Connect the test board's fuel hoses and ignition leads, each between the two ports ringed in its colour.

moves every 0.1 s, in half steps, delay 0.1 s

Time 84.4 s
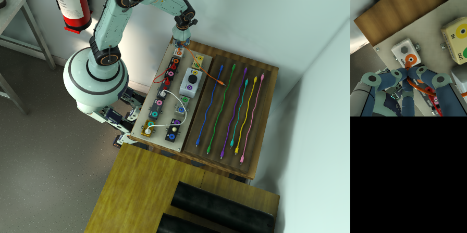C565 R530830508499600502521502402001t500490646i508503647m494502646e472711475

hold
hold
R505502496
R509504496
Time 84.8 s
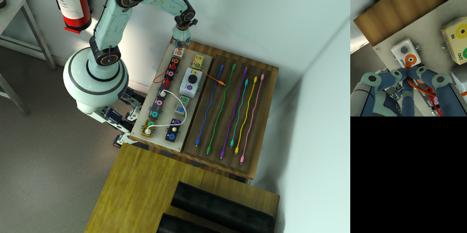C565 R530830508499600502521502402001t500490646i508503647m494502646e472711475

R508502497
hold
R499504498
R498508497
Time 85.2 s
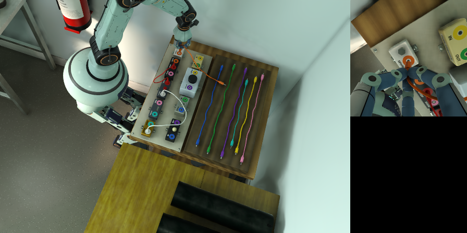C565 R531831507499600502521502402001t500490646i508503647m494502646e473711475

R496510495
R495510496
R497510500
R500510500
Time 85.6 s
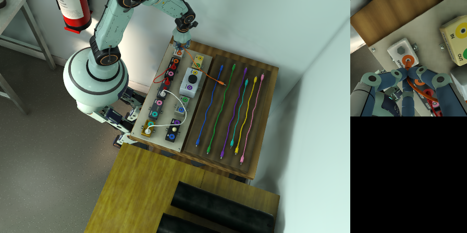C565 R530833506499600502521502402001t500490646i508503647m494502646e474712475

R501510502t500507497i488495494m511495494
R501508502t500504498i491497496m508497496
R500506500
hold
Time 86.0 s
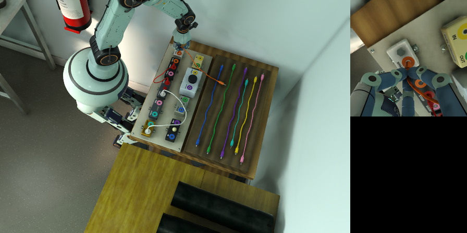C565 R531835507499600502521502402001t500490646i508503647m494503647e475712476

hold
hold
R501504502i492498496m505497496
R502506503497500500500t500503499i495499498m502499498
R501506504t500501501i499501500m498501500
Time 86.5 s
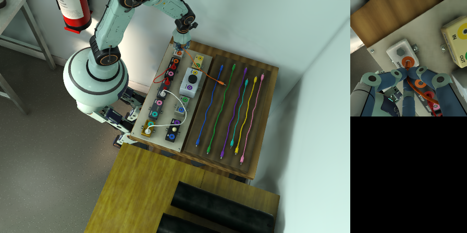C565 R530835507499600502521502402000t500490646i508503647m495503646e475712476

R501506504497500500500t500500501i500502500m497501500
R501510502t500500501
R500514500i500501500
R500514500m499500501
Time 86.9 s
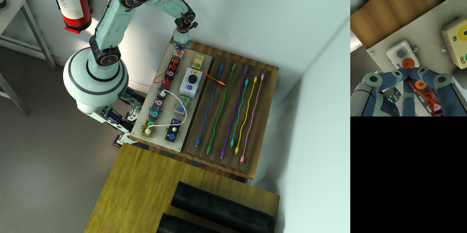C565 R531835507500600500521500402003t500490647i508505647m492505646e476713477

R500512500
R499512498
R497516500
R497518500
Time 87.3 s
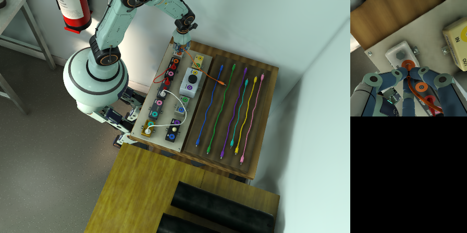C565 R531837507500600500521500402005t500490647i509506647m491505647e477713477

R499516498t500501499i499499499
R499518498t500501499
R497522500
Rm501500500
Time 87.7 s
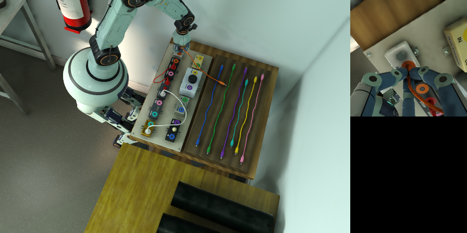C565 R531839507500600500521500402004t500490646i509505646m492505646e478713477

R498518497t500505498i493496497m507496497
R499506498
R502494499
R503492500
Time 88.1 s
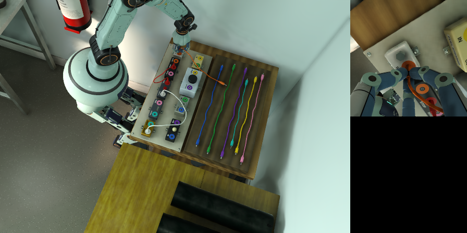C565 R530839507500600500521500402004t500489646i509505646m493504646e478713477

Rt500506497m506497496
Rt500507497i492496496m507496496
Rt500508496i491495495m508495495
Rt500508496i491495494m509495495
Rt500504497i495497496m505497496
Rt500498499i502501499m497501499
Rt500493500i507504500m492504500
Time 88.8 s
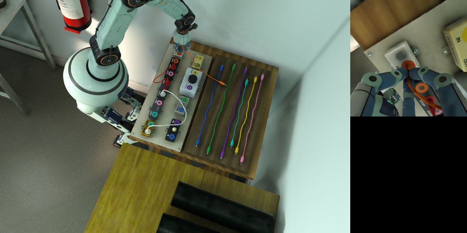C565 R531838507500600500521500402003t500489646i509505646m493504646e478713477

Rt500493501i507504501m491505501
hold
Rm497502501
R502504499
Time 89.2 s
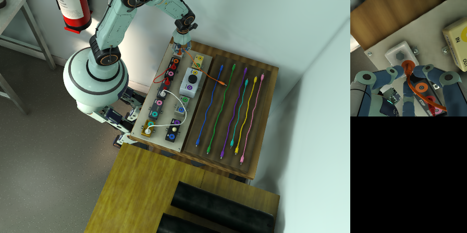C565 R531838507500600500521500402020t500482647i515509646m484509646e477713477

R506508498
R514508495
R521506492
R524502492
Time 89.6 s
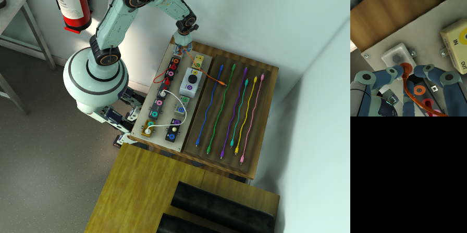C565 R533839506500600500521500402021t500482647i516509647m484509647e479714478

R521500495
R512500496
hold
hold
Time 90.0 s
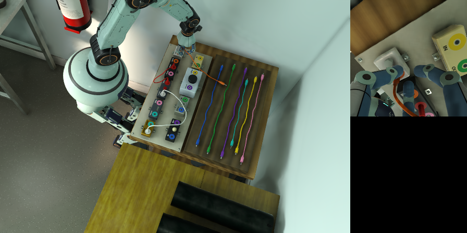C565 R537839505500600500521500402021t500482647i516509647m484509647e481715478

hold
Rt500508499i504502499m507496497
hold
Rt500508498i504503499m507496497
Rt500509497i506503500m506496498
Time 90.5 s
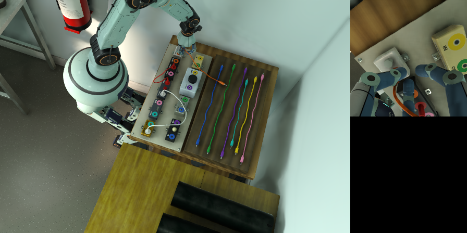C565 R537839505500600500521500402014t500489646i518511646m489506644e481715478

Rt500508498i506504501m506497498
Ri507504501m506497498
Rt500503499i507504501m506496497
Rm506495497
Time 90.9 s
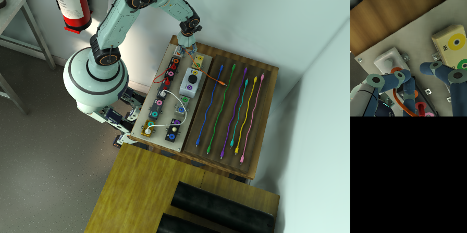C565 R537839505500600500521500402013t500495645i525515646m494505644e481715478

Rm506495496
Rm507495496
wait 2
R509478489498508497500
R519454476495516494500
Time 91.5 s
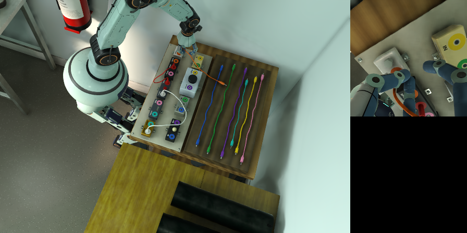C565 R537839505500600500521500402015t500494645i529517647m495505644e481715478

R524444462490532490500
R527444453487546485500
R535446442486552481500
R542452435486550478500
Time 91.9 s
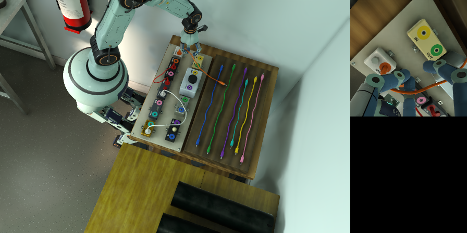C565 R542828498507600493498493400015t500494645i529517647m495505644e475712475

R553460427485538479500m506495496
R564470421484522482500
R565482423487510485500
R558490433489502488500
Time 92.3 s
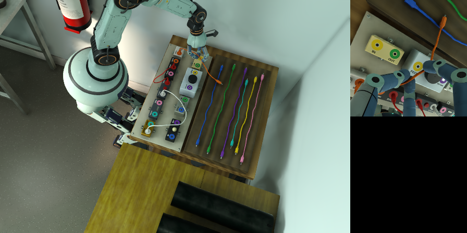C565 R554819482518596480468486406015t500494645i529517647m496504643e473711473

R550494443490500493500
R543498451491500494500
R540500453492500493500
R540500456492500493500
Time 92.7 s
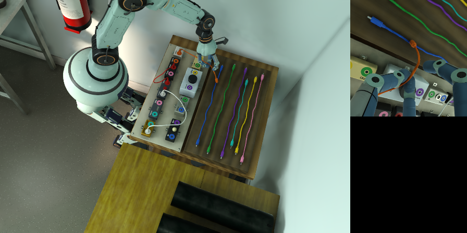C565 R565818469523593473466482408014t500493646i529517647m496504643e478713472

R540502456491500492500
R540502456489500488500
R533504461486500488500
R526506468486500488500
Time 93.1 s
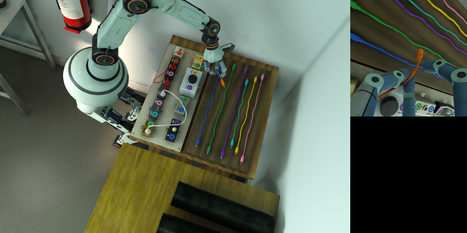C565 R574818459529590467465478409014t500493646i529517647m496503643e482715472

R521504477489498491500
R514502485492500493500
R508502491496500495500
R504502495498500497500
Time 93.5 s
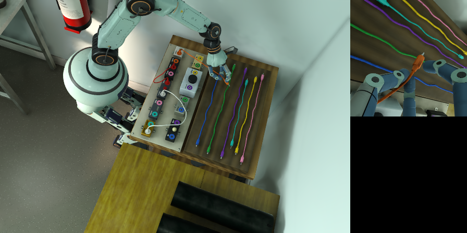C565 R579819454535585460464473411014t500493646i529517647m497503642e485717471

hold
hold
hold
R492500509t500497501i495497500m494501504
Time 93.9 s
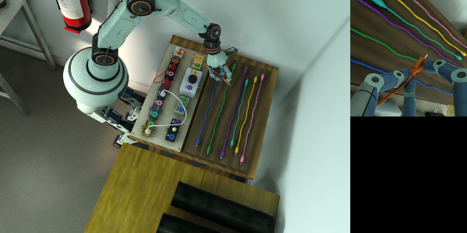C565 R579819453536584459463473411014t500493646i529517647m497503642e485717471

R485500516
R483500517
R488500514i495497500
R493500510i495497500
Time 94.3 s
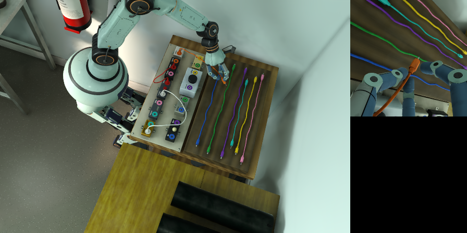C565 R577819456537584459463473411016t500490647i525514647m492504646e483716472

R495500506i495497500
Ri495497500
Ri495497500
Ri495497500
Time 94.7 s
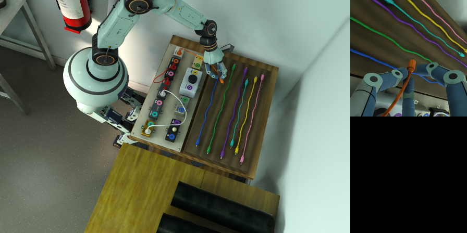C565 R575819457536584459463473411012t500490647i519511647m492504646e483715472

Ri495497500
Ri495497500
Ri495497500
Ri495497500
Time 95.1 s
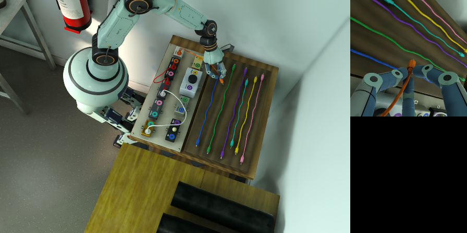C565 R575819457536584459463473411007t500490647i514508647m492504646e483715472

Rt500504499i496498498m504498499
Rt500507497i493496495m508496496
Rt500505498i496497497m505497498
Rt500504498
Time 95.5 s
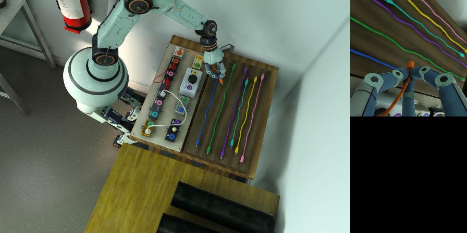C565 R575819457536584459463473411002t500492646i510506646m494503646e483715472

Rt500505498i495496497m504498498
Ri494496496m505497497
hold
hold
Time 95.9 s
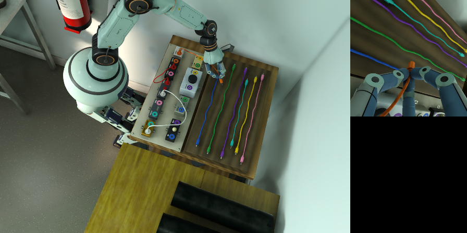C565 R575819457536584459463473411001t500492646i510507646m495503645e483715472

Rt500505497
R492494509505502504500
R472484523515504507500
R447474536525508511500
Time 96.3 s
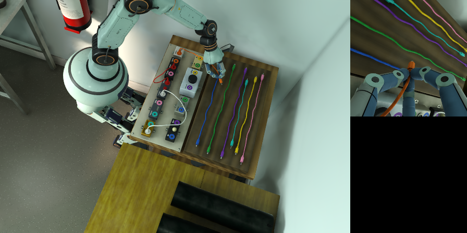C565 R575819458535585460463474411001t500492646i509507646m495503645e482715472

R428468550535512517500
R418470560541514522500
R414480565543514525500
R412490567543514525500
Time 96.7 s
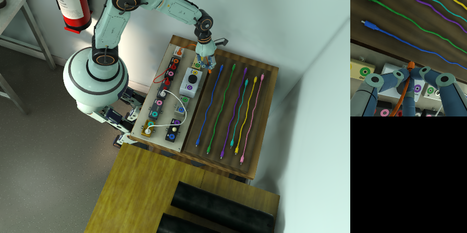C565 R560813468523595479458490410001t500492646i509507646m495503645e470711471

R411498565541514525500
R411508565535512524500
R411522565528510522500
R419536559521508515500
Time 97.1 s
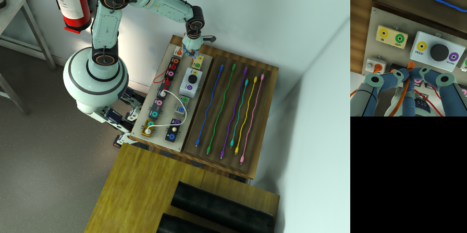C565 R541812483505600505449507414001t500492646i509507646m495503645e461708470

R439548545511504509500
R458554531
R477552517
R490542507
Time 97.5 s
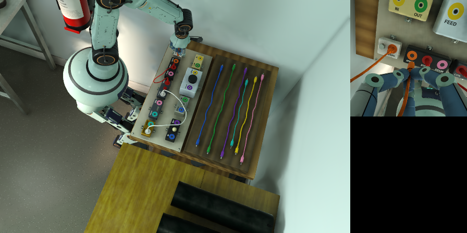C565 R526822493498599514445511417001t500492646i509507646m495503645e459708469

R497532502
R500520500
R500512500
hold
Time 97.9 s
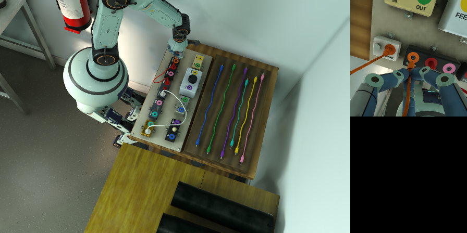C565 R525829494498599514445511417001t500492646i509507646m495503645e463709470

R500502500
hold
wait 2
R503504498
R508508497
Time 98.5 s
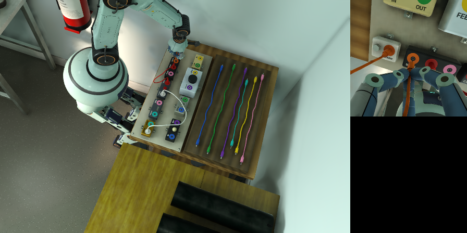C565 R525830494498599514445511417001t500492646i509507646m495503645e464709470

R505510496
R497510500
R494510502
R494510502
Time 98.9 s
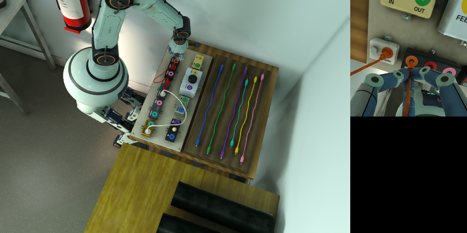C565 R526832494498599515445511417001t500492646i509507646m495503645e466709470

R498510501
R500510500
R502510499
R503510500
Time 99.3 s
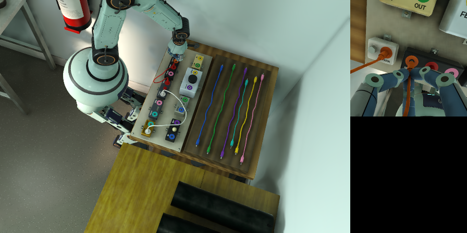C565 R525834494498599515445511417000t500492646i509507645m495503645e467710471

hold
R500504500
hold
hold
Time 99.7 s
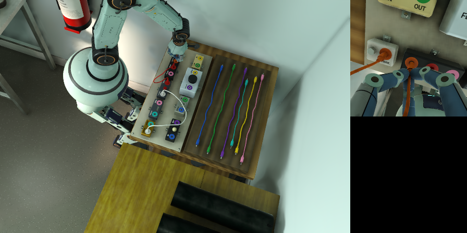C565 R526834494498599515445511417000t500492646i509507645m495503645e468710471

R500502500490500500500
R501502502482500499500
R501502504482500499500
R501502502484500499500
